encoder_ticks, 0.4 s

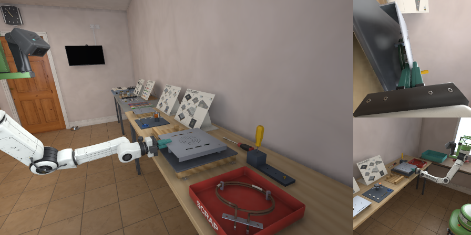R joints -69 28 72 85 -12 -4 75, 982 100 89, 100 -2 1, -1 0 100, 6. Torso joints 455. Base. Camera 687 -688 479, 39 88 -29, 91 -42 -5
1259,2370,2863,3015,1914,2003,2902,6,455,0,0,2048

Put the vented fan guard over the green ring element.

1262,2364,2859,3006,1919,2015,2901,0,455,0,0,2048
